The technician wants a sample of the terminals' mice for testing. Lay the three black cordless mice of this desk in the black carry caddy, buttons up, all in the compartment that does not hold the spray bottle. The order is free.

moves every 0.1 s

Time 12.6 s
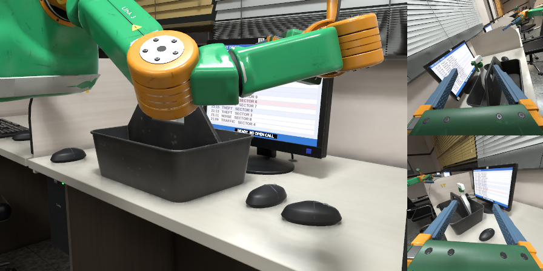C510 R531502422485507599596523513080e490505358 L436496531594507467467533412080e366495502

R499500499 L499500499
R499506502498502500500 L496506501499498503500
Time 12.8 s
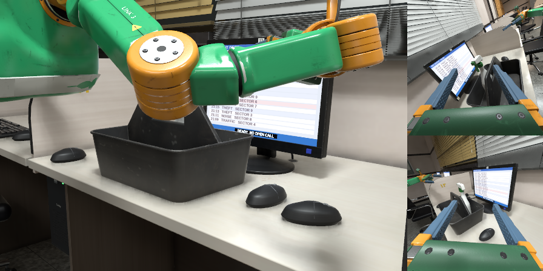C510 R531502422486508599596524512080e490505358 L436496531594508467467533412080e366495502

R499515507494504501500 L492515503497495506500
R498522512490506502500 L489521504496493509500
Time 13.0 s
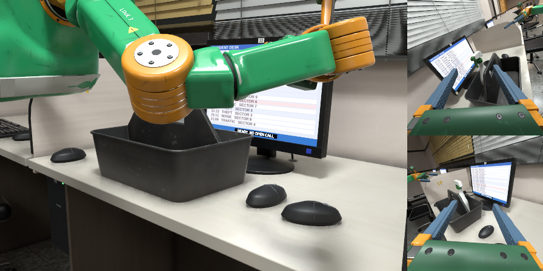C510 R531506425489513599597525507080e488506358 L434500532595512472469529409080e364495500

R498528514487508502500 L487526505495491512500
R499532515485510502500 L485527506494490513500
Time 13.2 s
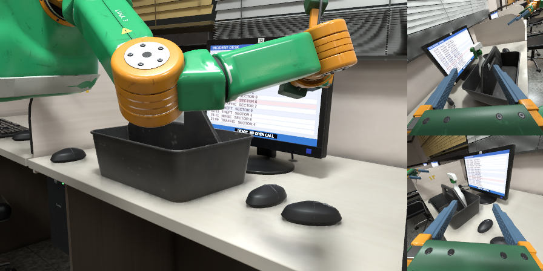C510 R531512428495523597596527498080e486506357 L431506533595520478474522406080e362496498

R499533514485511502500 L485528506494490513500
R499532513485511502500 L486528506494489513500
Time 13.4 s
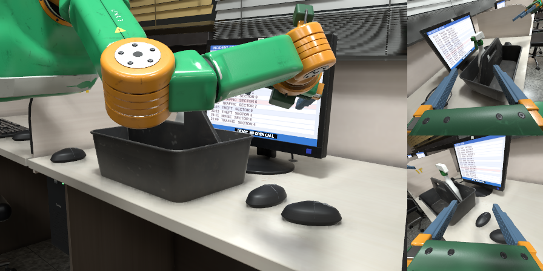C510 R530519432503534594595527487080e483506355 L428512535595528484479515403080e360496495

R499531512485511502500 L486527506494488512500
R499531512486511502500 L486526506495488512500
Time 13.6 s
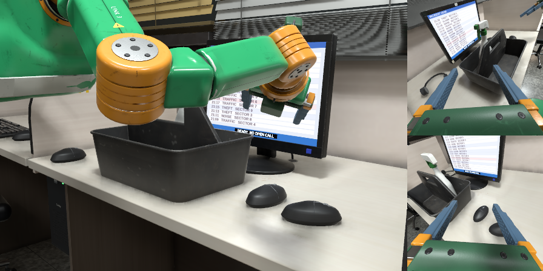C510 R530526435510544589593527477080e482505354 L424518536593536492488509401080e358497492

R499531512486512502500 L485525506495488512500
R500530512485512502500 L485525506494487511500
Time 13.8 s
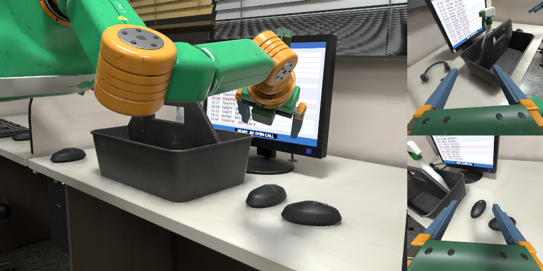C510 R530533438517553583590525466080e483503353 L421523537590544499497504400080e356497489

R499528512486512501500 L485525506494486511500
R499527513486512501500e519493507 L484524507495486510500
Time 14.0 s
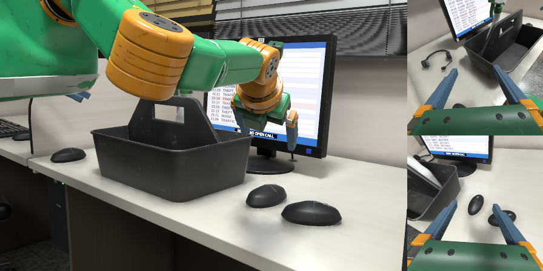C510 R530537440522559577588523458080e486499353 L419528539587549504505501400080e354498487

R499527513487512501500e519506516 L483524507496486510500
R500527512487514500500e515519523 L483524507496486510500
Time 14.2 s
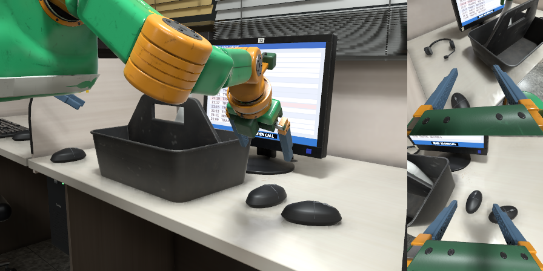C510 R529545444529569567582518446080e491501356 L414534541581557514518498402080e353498484

R501527512487514500500e509531531 L483523507496485509500
R501526514487514500500 L482524507496485509500e497503490
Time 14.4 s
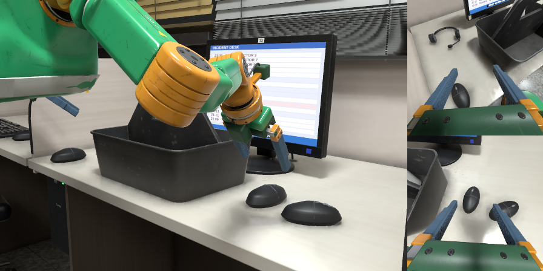C510 R530551447535575557576512436080e493507362 L410539542575563521529496404080e352498482

R499527515488513500500 L483525508496485508500e499506491
R498525515489512500500 L483525508497484508500e500508491
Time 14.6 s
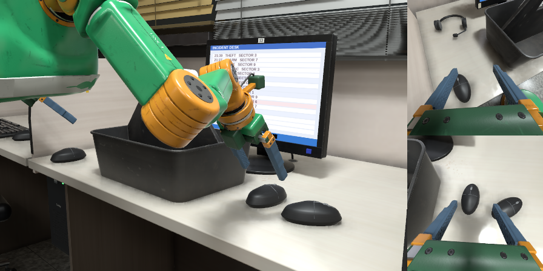C510 R529556451540579546570506429080e493515372 L406545544568568527540496409080e351499480

R498521513491510500500e503515535 L483525507497483508500e500506491
R499513508494506499500e507502521 L483525507498484507500
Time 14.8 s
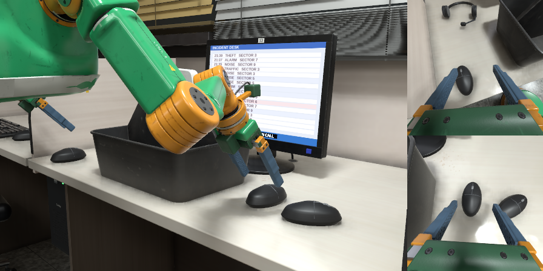C510 R529560454543581540566502425080e493519380 L404549546562571532549496413080e351501478

Re505498508 L482525507498484507500
R500501498500501500500 L483523506499485506500
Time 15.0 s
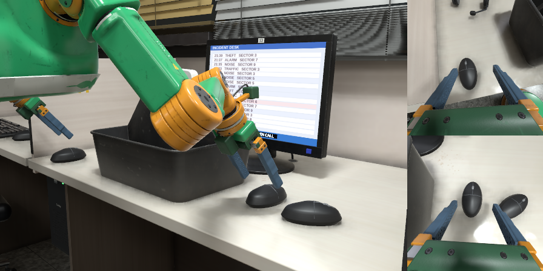C510 R529561455544582537564500424080e494518382 L400555547555575538559497420080e351501477

L485520505499487505500
L490514503500491504500
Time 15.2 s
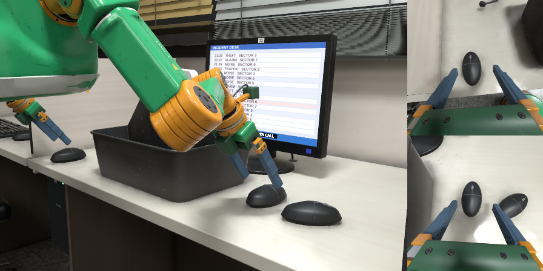C510 R529561454544582537564500423080e494519382 L396561549547577543568499427080e352501477

L495506501500496502500
hold
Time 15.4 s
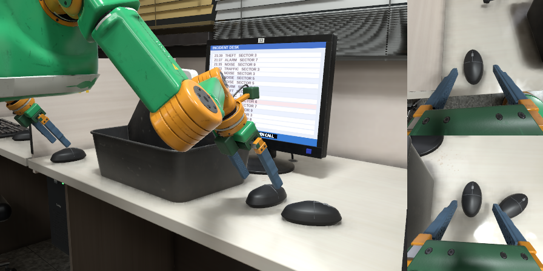C510 R529561454544582537564500423080e494519382 L396561549545577544570500428080e352501477

hold
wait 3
R500500498 L500499498
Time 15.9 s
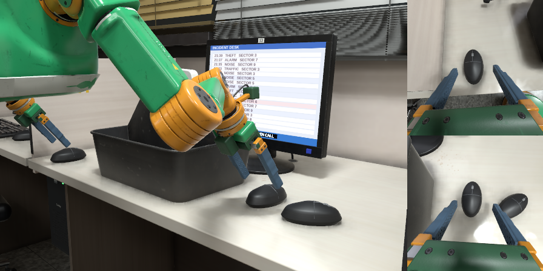C510 R529561454544582537564500423080e494519382 L395561549545578544570500428080e352501477

hold
hold
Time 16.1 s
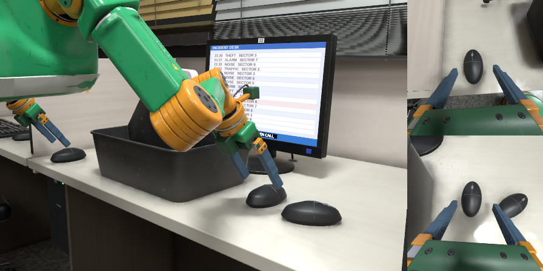C510 R529561454544582537564500423080e494518382 L395561549545578544570500428080e351501476

R500502500
R503510506500499500500e503499507
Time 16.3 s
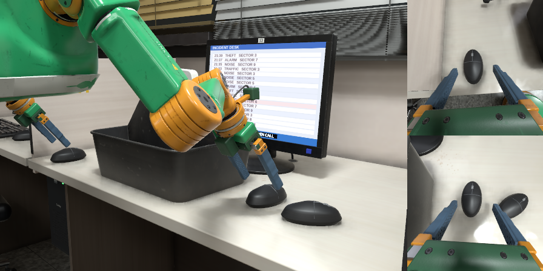C510 R529562455544582537564500423080e494519382 L395561549545578544570500428080e351501476

R507519512e508498512
R508521513500499500500e509497513
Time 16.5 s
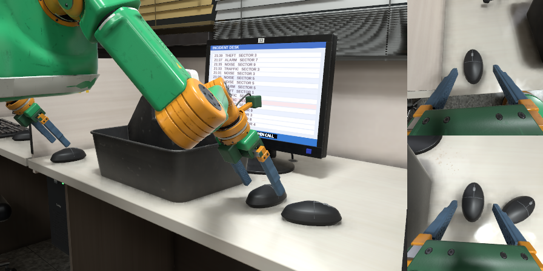C510 R531567458544582537565499424080e496518384 L395561549545578544570500428080e351501476

R507519511e507497512
R506515506e504497508
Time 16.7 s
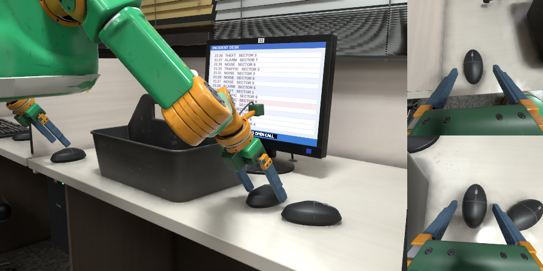C510 R533571461544582537565499424080e497518387 L396561549545578544570500428080e351501476

R504510502e503498504
hold
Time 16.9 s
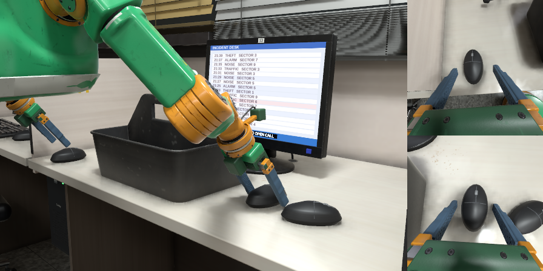C510 R533573461544582537565499424080e498517388 L395561549545577544570500428080e351501476

R500501499
hold
R500501499500500500494
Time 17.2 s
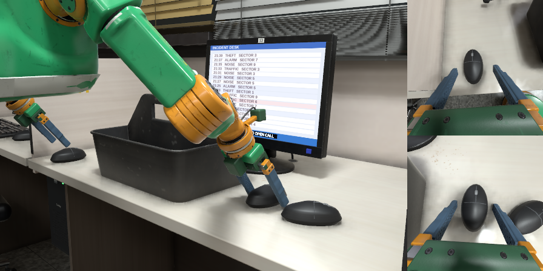C510 R533573461544582537565499424080e498517388 L395561549545578544570500428080e351501476

hold
R500500500500500500494
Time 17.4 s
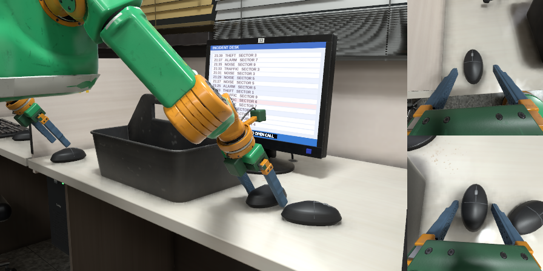C510 R533573461544582537565499424074e498517388 L395561549545578544570500428080e351501476

R500500500
R500500499500500500494
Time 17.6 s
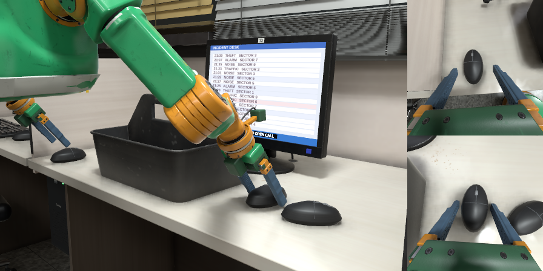C510 R533573461544582537565499424070e498517389 L395561549545578544570500428080e351501476

R500500499
R500500499500500500494
